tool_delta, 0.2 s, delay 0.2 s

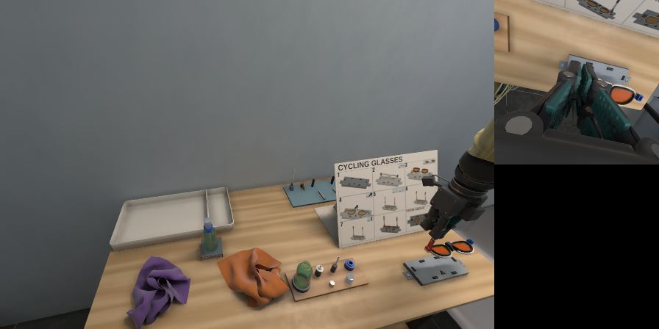R 527 495 375, 3 100 2, 99 -3 17, 3. Base. Camera 677, 0 59 81, 100 0 0

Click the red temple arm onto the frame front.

R499501506500500500497 B500500500
